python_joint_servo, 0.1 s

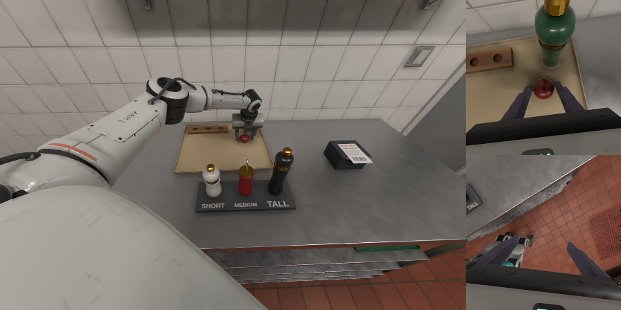R joints -21 126 41 98 -55 98 -150, 396 -351 324, 0 0 -100, 0 -100 0, 128. L joints 90 29 -114 48 86 -61 -116, 690 375 25, 30 25 -92, 64 -77 0, 64. Torso joints 389. Base. Head 36 43. Camera 137 48 504, 59 43 -68, 59 -81 0
right.servo_j([-0.365, 2.194, 0.715, 1.717, -0.952, 1.717, -2.615])
right.gripper.move(0.128)
left.servo_j([1.579, 0.502, -1.996, 0.834, 1.494, -1.065, -2.019])
left.gripper.move(0.064)
torso.move(0.389)
base.move(0.000, 0.000, 0.000)
head.move(0.625, 0.752)

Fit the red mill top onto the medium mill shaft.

left.gripper.move(0.020)
